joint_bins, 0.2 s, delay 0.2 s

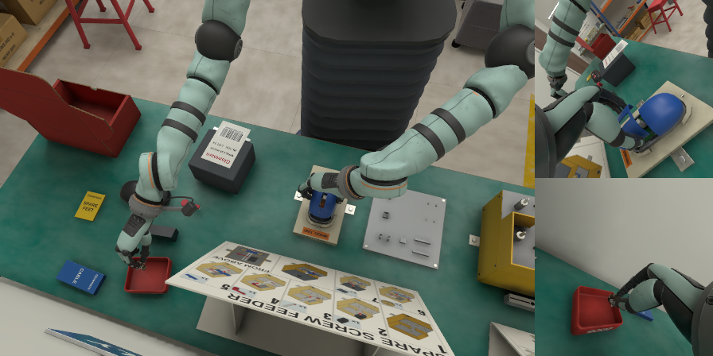R joints 27 17 19 51 -2 -30 36, 588 -463 73, 34 -7 -94, 79 -52 32, 0, tips 13 32 105, 13 48 105, 5 37 55. L joints 53 4 -63 49 102 -64 -48, 417 -94 74, -1 1 -100, 21 98 0, 49, tips 13 -5 105, 18 -67 105, 3 -67 105. Torso joints 402. Base. Camera 760 -132 821, -45 -10 -89, -10 99 -7

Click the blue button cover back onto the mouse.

128 128 128 128 128 128 128 0 128 128 128 128 128 128 128 128 128 128 123 129 118 128 129 124 109 128 128 128 128 128 128 128 128 128 128 128 128 128
